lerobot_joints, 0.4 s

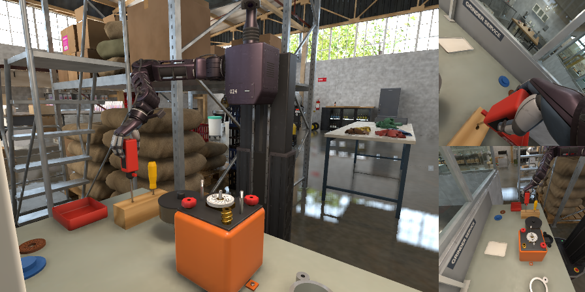R joints 91 55 -120 116 34 -54 87, 492 -194 242, 1 0 -100, 100 0 1, 36, tips 12 11 105, 17 59 105, 3 60 105, -11 59 103, -23 54 92. Torso joints 782. Base. Camera 909 504 409, -78 -60 -18, -61 79 0
{"j1.pos": 90.5, "j2.pos": 54.9, "j3.pos": -119.7, "j4.pos": 115.9, "j5.pos": 34.0, "j6.pos": -54.0, "j7.pos": 86.8, "grip.pos": 45, "thumb_x.pos": 11.6, "thumb_y.pos": 10.9, "thumb_z.pos": 104.7, "index_x.pos": 17.4, "index_y.pos": 59.3, "index_z.pos": 105.4, "middle_x.pos": 2.6, "middle_y.pos": 59.9, "middle_z.pos": 105.0, "ring_x.pos": -10.8, "ring_y.pos": 58.8, "ring_z.pos": 102.6, "little_x.pos": -23.0, "little_y.pos": 54.1, "little_z.pos": 91.9, "t1.pos": 782.1, "forward.pos": 0.0, "left.pos": 0.0, "turn_left.pos": 0.0}

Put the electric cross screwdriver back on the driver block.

{"j1.pos": 90.2, "j2.pos": 54.8, "j3.pos": -119.9, "j4.pos": 115.5, "j5.pos": 34.2, "j6.pos": -53.7, "j7.pos": 86.7, "grip.pos": 26, "thumb_x.pos": 13.4, "thumb_y.pos": 45.9, "thumb_z.pos": 94.6, "index_x.pos": 17.0, "index_y.pos": 42.4, "index_z.pos": 100.4, "middle_x.pos": 4.0, "middle_y.pos": 47.7, "middle_z.pos": 99.9, "ring_x.pos": -10.2, "ring_y.pos": 54.7, "ring_z.pos": 102.0, "little_x.pos": -22.6, "little_y.pos": 54.2, "little_z.pos": 91.9, "t1.pos": 781.9, "forward.pos": 0.0, "left.pos": 0.0, "turn_left.pos": 0.0}
